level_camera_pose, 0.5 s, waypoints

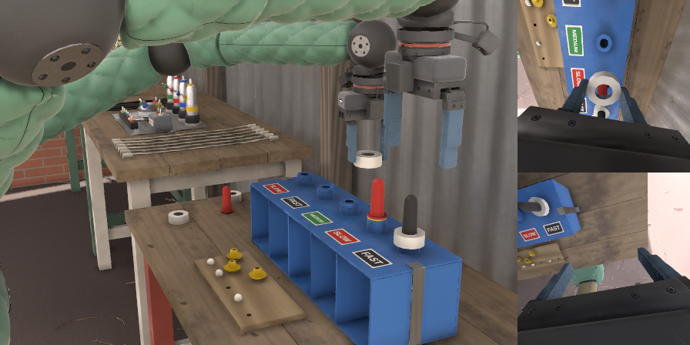R 206 211 794, 0 100 0, 37 0 -93, 110. L 202 320 1153, 0 100 0, 98 0 19, 52. Base. Camera 611, -1 29 96, 100 2 0
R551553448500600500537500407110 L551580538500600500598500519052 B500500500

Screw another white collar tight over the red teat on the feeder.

L554582528500600500592500539043
